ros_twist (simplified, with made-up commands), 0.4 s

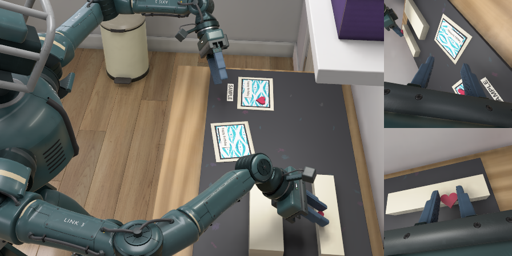R 721 -148 935, 76 -7 -64, -8 -100 1, 31. L 511 277 985, 24 -72 -65, -22 61 -76, 50. Base. Camera 440 -876 1898, 0 72 -69, 100 0 -1

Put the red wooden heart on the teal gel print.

right_twist: {linear: {x: -0.116, y: 0.183, z: 0.014}, angular: {x: 0.00, y: -0.01, z: 0.11}}
right_gripper: {position: 0.027}
left_twist: {linear: {x: 0.000, y: 0.000, z: 0.000}, angular: {x: 0.00, y: 0.00, z: 0.00}}
left_gripper: {position: 0.050}
cmd_vel: {linear: {x: 0.000, y: 0.000}, angular: {z: 0.000}}
